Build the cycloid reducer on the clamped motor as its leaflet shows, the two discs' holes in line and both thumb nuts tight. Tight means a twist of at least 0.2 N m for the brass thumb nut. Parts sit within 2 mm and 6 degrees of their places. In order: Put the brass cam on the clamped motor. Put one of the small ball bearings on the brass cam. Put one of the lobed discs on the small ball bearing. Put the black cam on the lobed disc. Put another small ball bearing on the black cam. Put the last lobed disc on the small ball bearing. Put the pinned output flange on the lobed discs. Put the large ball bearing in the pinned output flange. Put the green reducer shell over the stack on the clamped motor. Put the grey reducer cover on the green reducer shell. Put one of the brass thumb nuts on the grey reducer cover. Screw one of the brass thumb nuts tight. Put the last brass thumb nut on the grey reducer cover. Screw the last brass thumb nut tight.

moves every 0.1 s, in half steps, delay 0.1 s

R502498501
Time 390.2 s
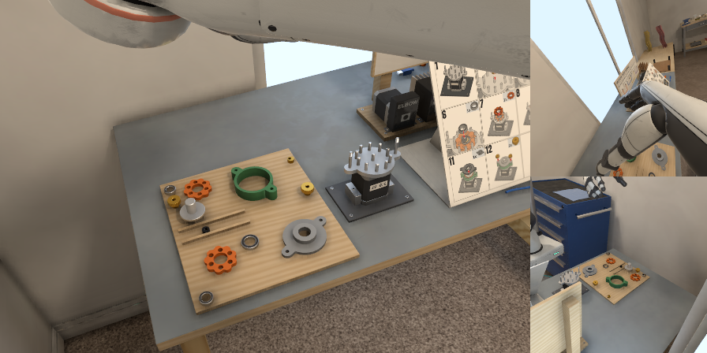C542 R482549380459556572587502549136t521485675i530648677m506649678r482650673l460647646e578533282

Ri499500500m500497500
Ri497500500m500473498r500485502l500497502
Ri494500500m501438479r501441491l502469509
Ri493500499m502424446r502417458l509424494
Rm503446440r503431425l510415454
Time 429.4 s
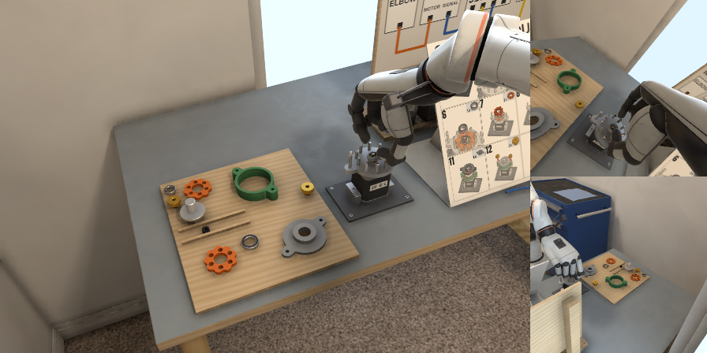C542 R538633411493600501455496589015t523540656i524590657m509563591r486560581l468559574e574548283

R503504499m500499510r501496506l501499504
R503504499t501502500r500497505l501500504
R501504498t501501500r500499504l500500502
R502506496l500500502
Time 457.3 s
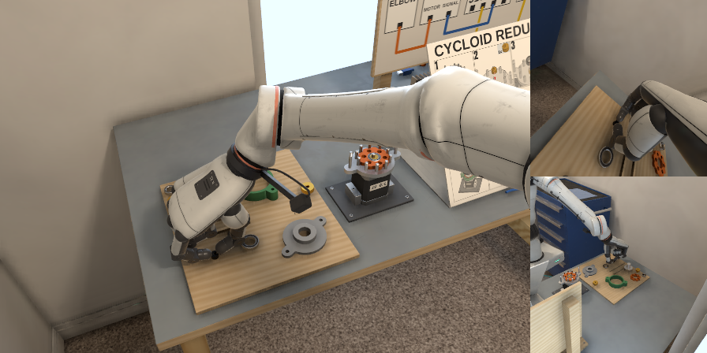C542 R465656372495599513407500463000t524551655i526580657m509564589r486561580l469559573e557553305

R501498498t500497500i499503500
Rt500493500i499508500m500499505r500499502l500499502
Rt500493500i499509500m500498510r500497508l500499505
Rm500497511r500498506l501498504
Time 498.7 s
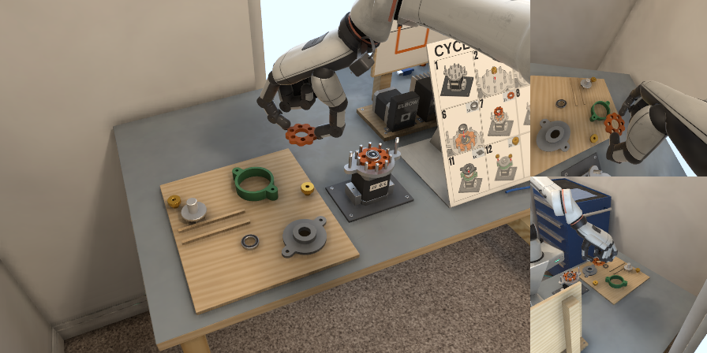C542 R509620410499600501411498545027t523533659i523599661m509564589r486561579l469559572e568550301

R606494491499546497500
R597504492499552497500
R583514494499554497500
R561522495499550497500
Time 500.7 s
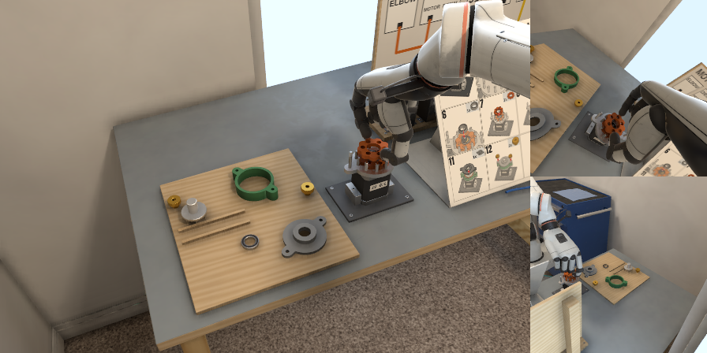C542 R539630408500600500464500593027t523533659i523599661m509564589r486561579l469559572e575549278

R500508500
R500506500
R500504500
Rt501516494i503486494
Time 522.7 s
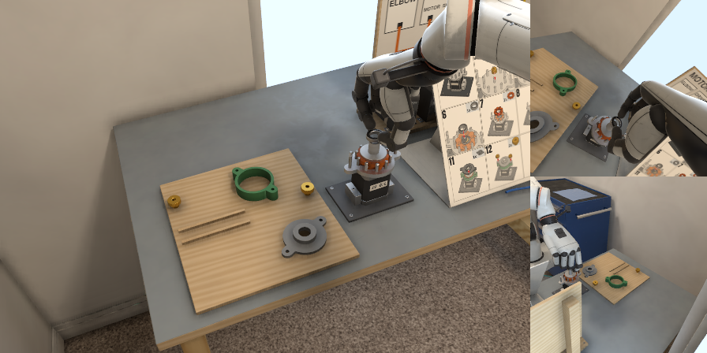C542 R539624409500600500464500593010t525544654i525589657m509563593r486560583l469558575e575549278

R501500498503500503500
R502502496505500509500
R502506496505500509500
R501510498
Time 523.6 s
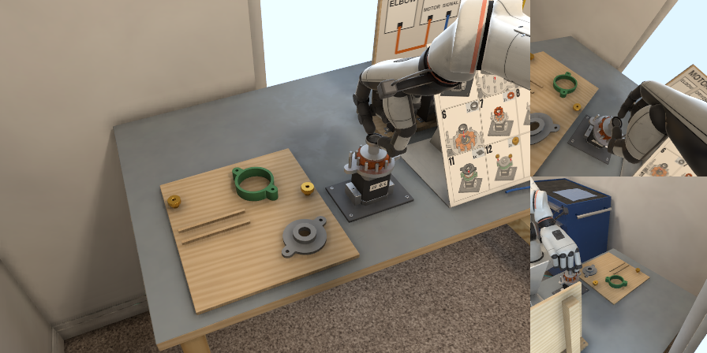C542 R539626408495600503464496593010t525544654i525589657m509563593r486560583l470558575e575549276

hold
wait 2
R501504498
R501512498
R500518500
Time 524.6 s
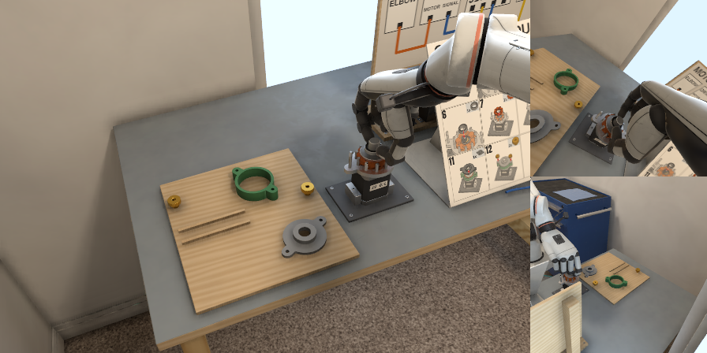C542 R539631408495600503464495593010t525544654i525589657m509563593r486560583l470558575e575549277

Rt501502500
Rt500501500i500499500
Rt500499500i500501500
Ri500502500
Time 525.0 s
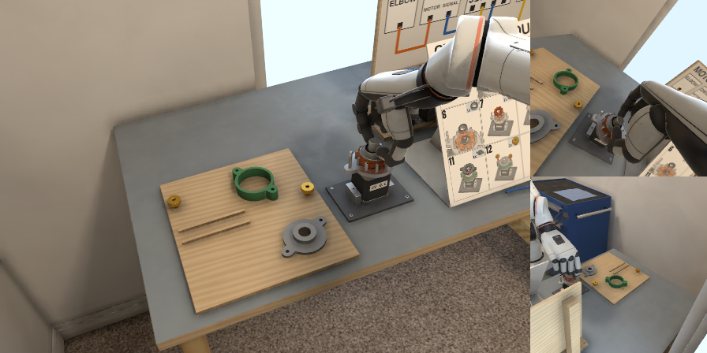C542 R539631408495600503464495593010t525544655i525589657m509563593r486560583l470558575e575549277

R500500500t500497500i500503500
Rt500496500i500504500m500499505r500498504l500499502
Ri499503500m500499508r500497505
Rm500500509r500498505l500499502
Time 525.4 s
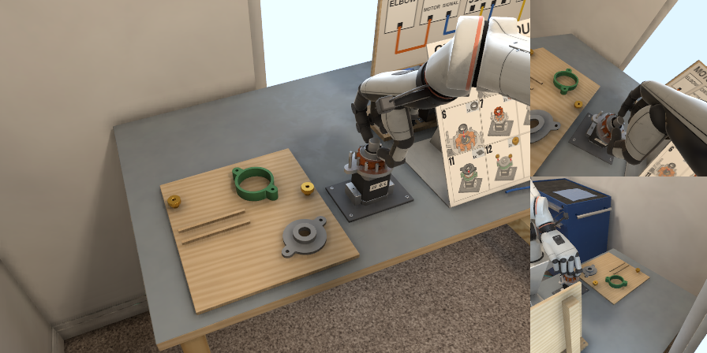C542 R539631408495600503464495593015t525541655i525593657m509562596r486558585l469557577e575549277

Rm499500507r500498504l500500502
Rr500500503l500500502
Rr500500503l501500502
Rr500500503l501500502
Rm500500501r500500503l501500502
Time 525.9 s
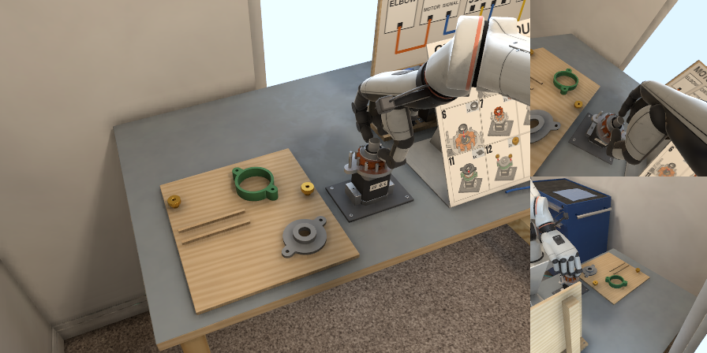C542 R539631408495600503464495593017t524539655i524594657m508561605r486557591l469556580e575549277

R501498498t500499500i500501500l500500502
R501490498500504500500l500500502
R500482500500508500500l500500502
R494474499498518499500
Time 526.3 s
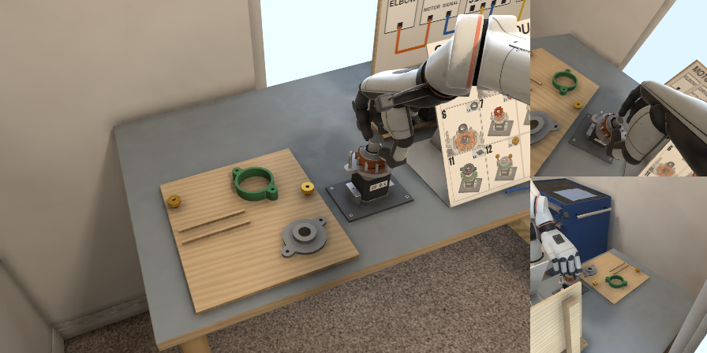C542 R539630408495600504467495594018t524539655i524595657m508561605r486557594l469556583e575549276

R487470499498528499500t499497500i499502499l501499502
R480472500498536499500t498492502i498507501
R475480502499538497500t496488511i497512512
R468486504499540497500t497487518i498511520
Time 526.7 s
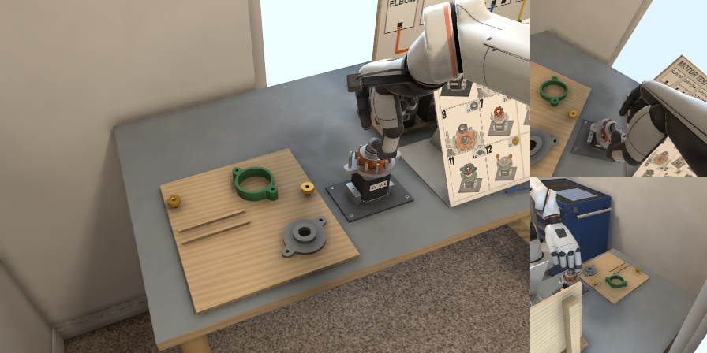C542 R536625408496600503488497599026t523533656i523600658m508561605r486557594l470555585e576549275

R456490505499544497500t502483518i499515517
R445494507496548498500t502484510i501512507
R431500508496548498500t500489504i500511502
R411510510497550497500t501495500
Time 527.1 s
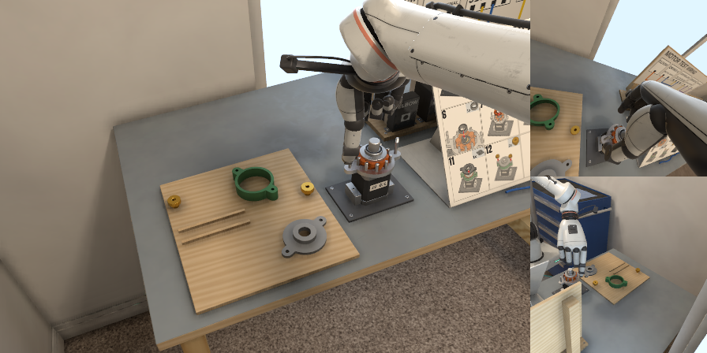C542 R524623410498600502527499596058t523511677i522620678m508561605r486557594l470555585e572548285

R397520512497548497500t501498500
R390530512496540498500t499499500i500501500
R396538510497530501500
R403544508497520501500
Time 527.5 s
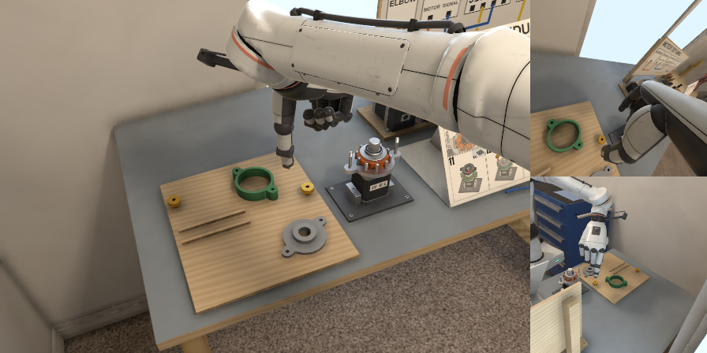C542 R505627412500600501553499585062t522509677i521623678m508561605r486557594l470555585e560551300

R412548508497514501500
R430548507497510501500
R447546506
R464542502499502502500
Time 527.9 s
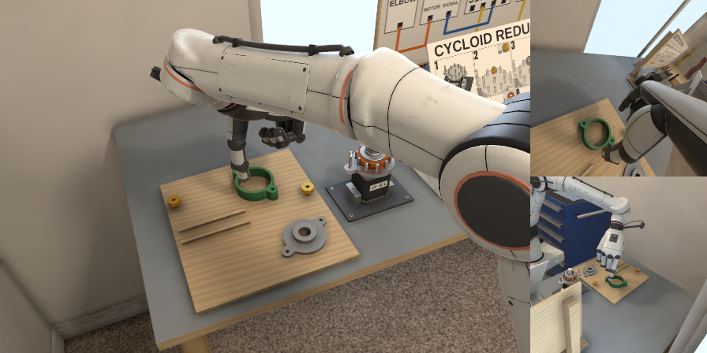C542 R487638413501600500562500578062t521509677i521624678m508561605r486557594l470555585e545558312

R480534500
R493524501
R500516500
hold
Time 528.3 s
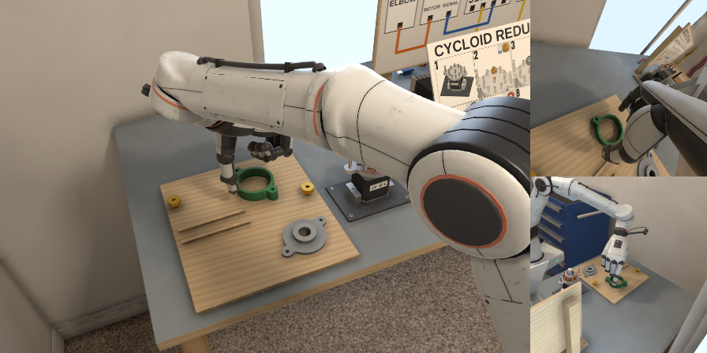C542 R483645414501600500563500578062t521509677i521624678m508561605r486557594l470555585e540561315

hold
hold
hold
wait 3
R501504498
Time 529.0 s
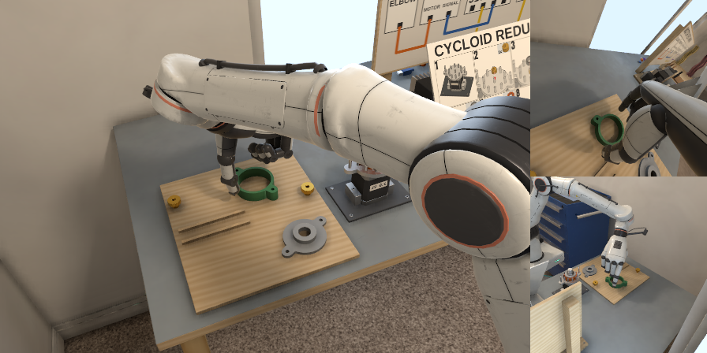C542 R483645414500600500562500578062t521509677i521624678m508561605r486557594l470555585e540561315

R501514498t500510500i500490500m500500498r500501498l500500499
R501522498t500502500i500498500m500501500r500501500l500500501
R503524499t500509500i500491500m500500499r500500499l500500499
R503520499t500497500i500503500m500500501r500500501l500500501
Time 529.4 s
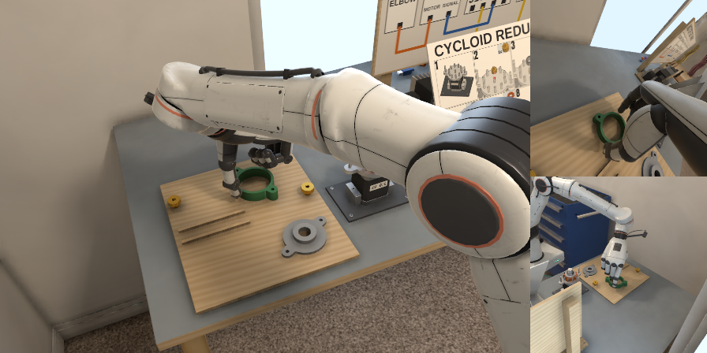C542 R483649414500600499563500578055t521514677i521619678m508562605r486557593l470555585e540562315

R503514499i500503500
hold
hold
hold
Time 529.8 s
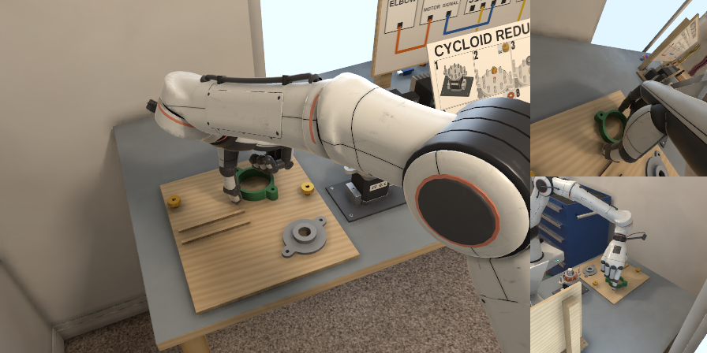C542 R483652414500600500563500578057t521512677i521621678m508562605r486557594l470555585e539562316

Rt500502500i500498500
Rt500505500i500496500
Ri500496500
Rt500504500i500496500
Rt500504500i500495500
Rt500503499i500495497
Rt500500499i500498498
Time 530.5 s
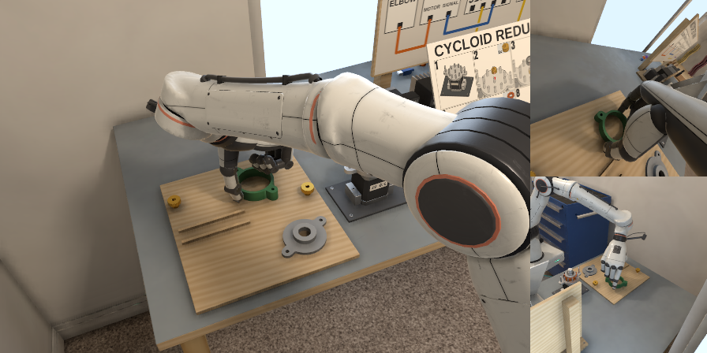C542 R483652414500600500563500578050t521518677i521615678m508562605r486557594l470555585e539562316

Rt500504499i500496500m500500499r500500499l501500499
Rt500510500i501492502m500500496r500500496l501500496
Rt500513500i501488501m501500495
Rm501500495r500500496l501501496
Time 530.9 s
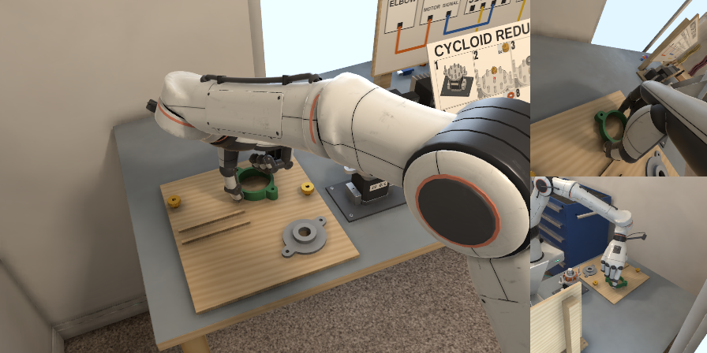C542 R483652414500600500563500578048t521518676i521614678m508562604r486557592l470555584e539562316

Rt501514499i501486498m500500495r500500496l501501496
Rm500500496r500500496
Rm500500496r500501496l500501497
Rm500500496r499501496l500501497
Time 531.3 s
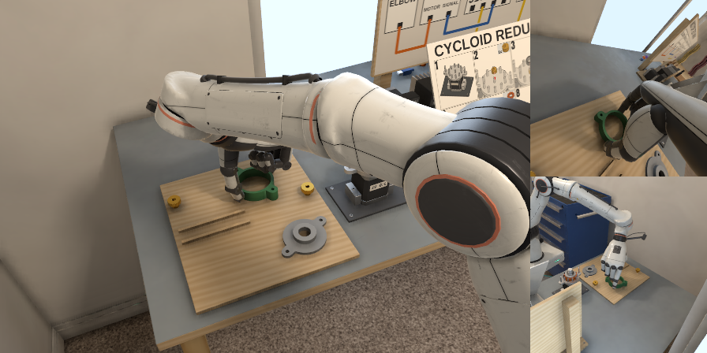C542 R483652414500600500563500578047t521519677i521613678m509562597r486557587l470556578e539562316

Rm500500496r499501496l500501497
R503488499m500500496r499501496l500501497
R503476499
R504460500m500501497r500502498l500501498
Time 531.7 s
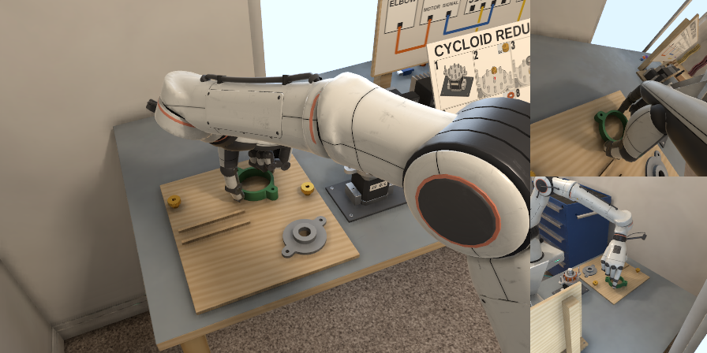C542 R483651414500600500563500578047t521519677i521613678m509562592r486558582l469558575e539562315

R509446499500496500500
R520426498500490500500
R532416496500486500500m500501500r499502499
R548410494500476500500
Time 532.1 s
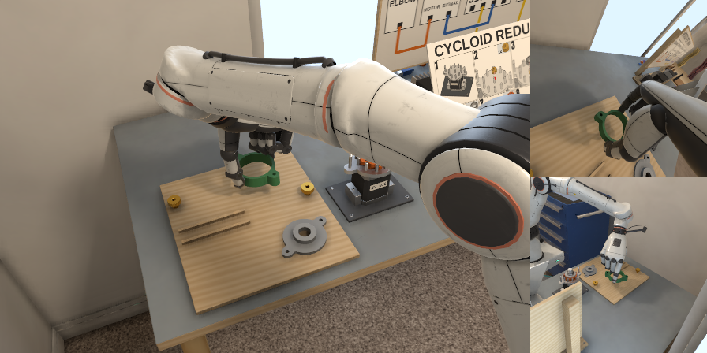C542 R484640414500600500560500580047t521519677i521613678m509563589r486560580l469559573e543559313

R562414492500468500500
R578422490500460500500
R589436490500454500500
R599448488500450500500
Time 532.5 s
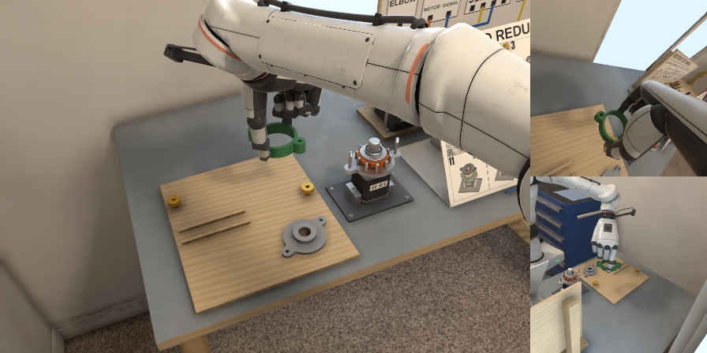C542 R497622412500600500539500592048t521519677i521613678m509564589r485561580l469559573e557552302

R603460488500448500500
R596474489502450501500
R589486490502454501500
R580498491501458498500
